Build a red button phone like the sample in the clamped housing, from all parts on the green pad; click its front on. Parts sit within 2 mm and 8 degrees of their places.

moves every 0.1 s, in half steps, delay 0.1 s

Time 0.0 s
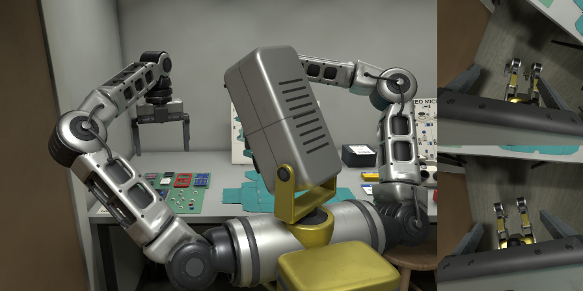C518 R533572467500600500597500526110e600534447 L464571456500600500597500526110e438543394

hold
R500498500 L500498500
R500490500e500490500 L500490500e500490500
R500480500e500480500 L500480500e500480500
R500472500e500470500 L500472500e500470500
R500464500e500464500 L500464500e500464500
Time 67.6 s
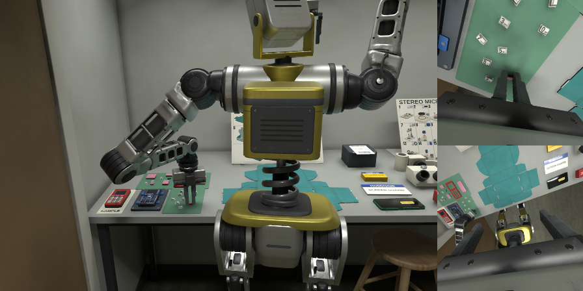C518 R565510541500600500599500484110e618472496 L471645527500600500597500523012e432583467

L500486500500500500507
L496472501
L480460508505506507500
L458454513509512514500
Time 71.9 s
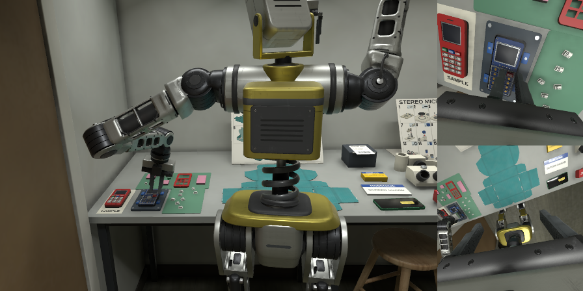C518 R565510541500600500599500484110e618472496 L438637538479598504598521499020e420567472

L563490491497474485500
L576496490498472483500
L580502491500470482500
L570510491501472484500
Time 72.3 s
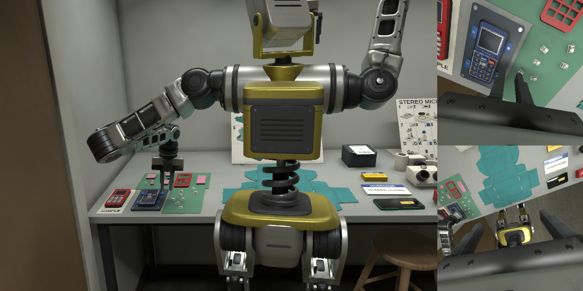C518 R565510542500600500599500484110e618471496 L453635537491600500598509520020e424574474

L553520493501476486500
L534526495500482490500
L517524498
L506516499
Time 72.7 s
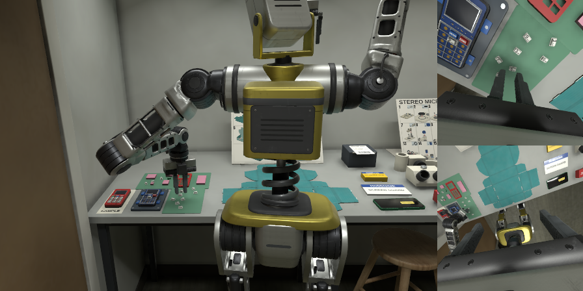C518 R565510541500600500599500484110e618471496 L463639535500600500593500536020e428581472

hold
hold
hold
L500516500
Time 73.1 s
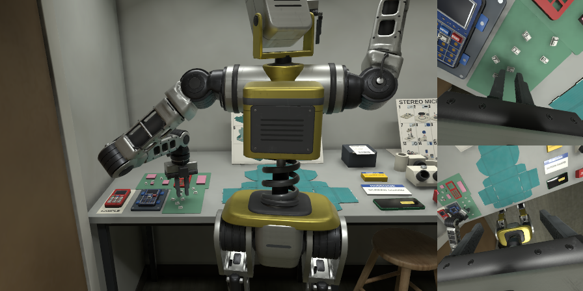C518 R565510541500600500599500484110e618471496 L463641535500600500593500536020e429581472

L500528500
L500522498
hold
hold
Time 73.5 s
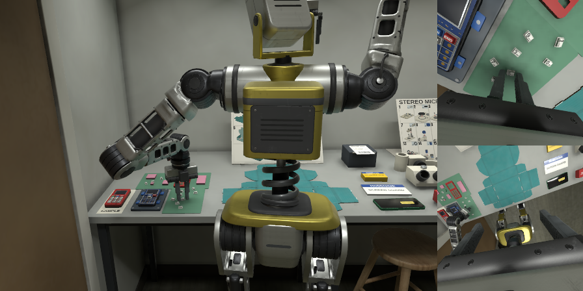C518 R565510542500600500599500484110e618471496 L463645535500600500593500536020e430582472

hold
L500500502500500500497
hold
L500500500500500500497
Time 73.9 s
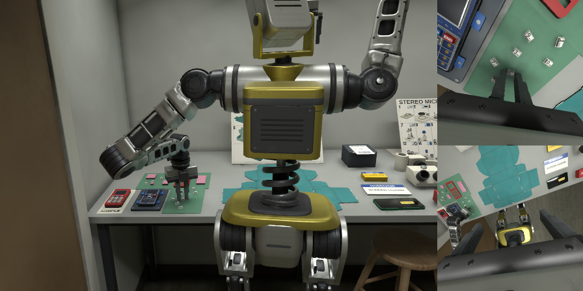C518 R565510541500600500599500484110e618471496 L463645535500600500593500536017e430582472

hold
L500500500500500500497
hold
L500500500500500500497
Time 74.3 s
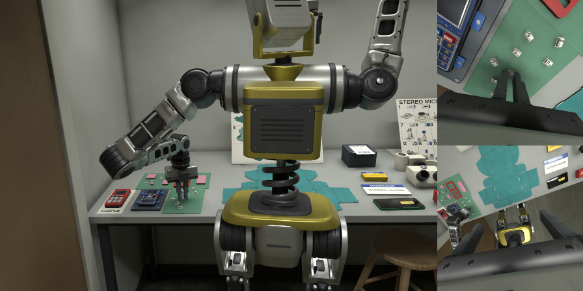C518 R565510541500600500599500484110e618471496 L463645535500600500593500536012e430582472

hold
L500498500
L500486500500500500507
L498472500
L482460496495508495500
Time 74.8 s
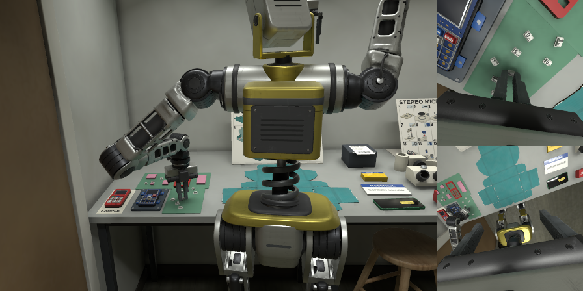C518 R565510542500600500599500484110e618471496 L463644535500600500593500536012e429582472

L462454494490518488500
L435468490487526485500
L415486487483528484500
L407498486481530484500
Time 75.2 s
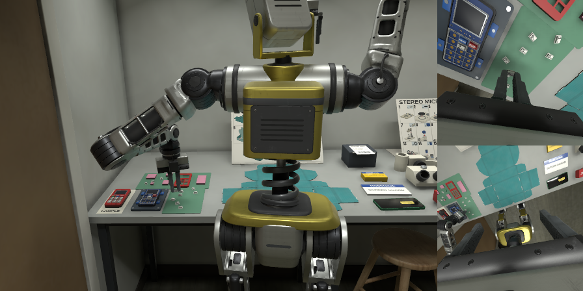C518 R565510541500600500599500484110e618471496 L455635534507600494597495524012e424574471

L409504486483530484500
L427506488484526488500
L448508493486522491500
L472512498491514496500
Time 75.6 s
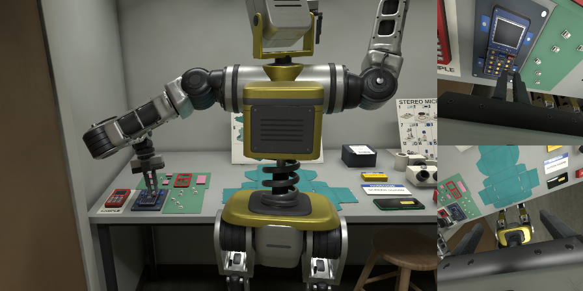C518 R565510541500600500599500484110e618471496 L437636531516596478599485505012e420567473

L488514497
hold
hold
L500502500
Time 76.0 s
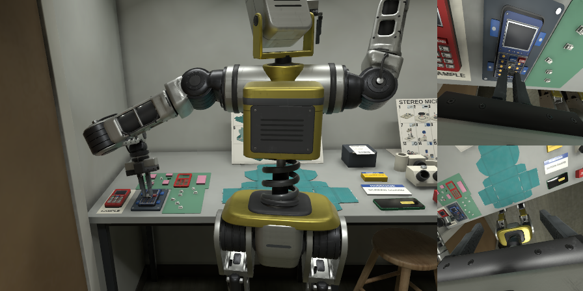C518 R565510541500600500599500484110e618471496 L433638530516595473599483500012e419566475

hold
hold
L500506500
L500512500
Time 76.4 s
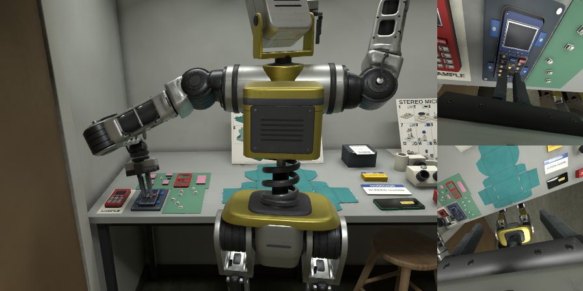C518 R565510542500600500599500484110e618471496 L433638530516595473599483500012e419566475

L500510500
L500506502
hold
L497502503502500500500
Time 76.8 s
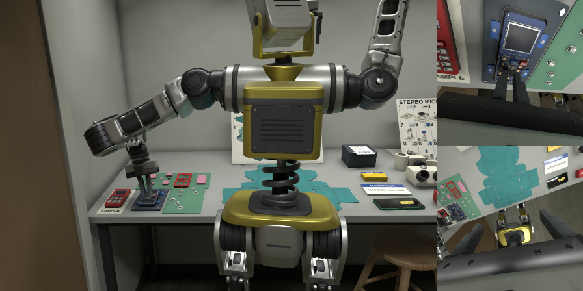C518 R565510541500600500599500484110e618471496 L433640530516595474599483500012e420567476

L497502503507500504500
L500502500514500509500
L500502500520500513500
L500504500522500513500
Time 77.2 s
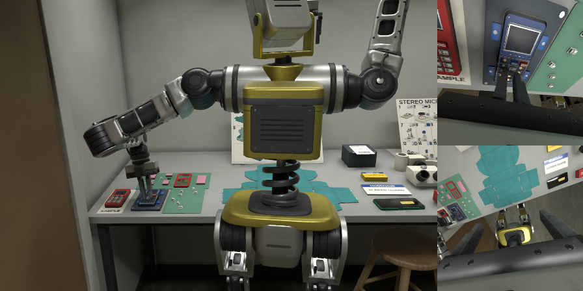C518 R565510541500600500599500484110e618471496 L432640531512597481599488498012e420567471

L500504498520500513500
L500502498518500512500
L500500498511500506500
hold
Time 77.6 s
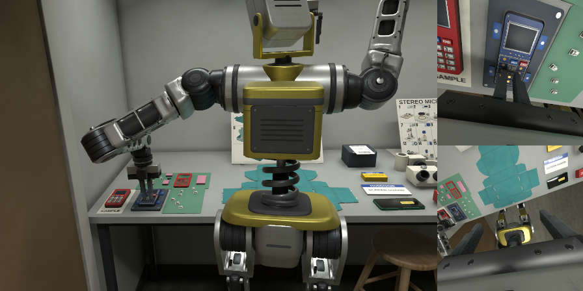C518 R565510541500600500599500484110e618471496 L432641530503600494600496497012e422568464

hold
L500502500500500500510
L500502500500500500508
hold
